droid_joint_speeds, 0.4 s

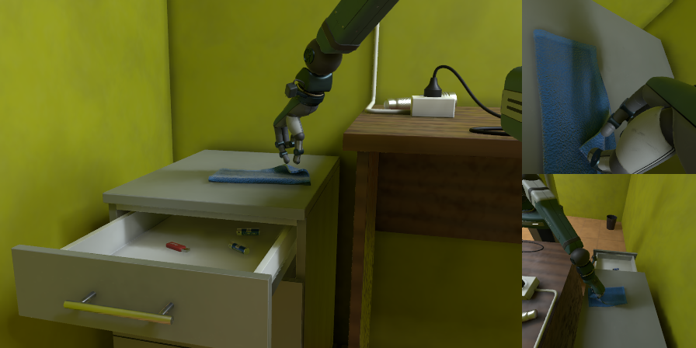R joints -48 67 60 23 -3, 529 541 163, -6 -12 -99, 63 77 -13, 9, tips 16 30 123, 16 64 124, 7 43 72. Torso joints 476. Camera -507 321 361, 94 26 -22, 27 -96 0

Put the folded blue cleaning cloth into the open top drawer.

[-0.04, -0.21, 0.38, -0.40, -0.46, 0.84, -0.003, -0.023, 0.004, -0.003, 0.021, 0.004, 0.000, 0.000, 0.007, 0.000]
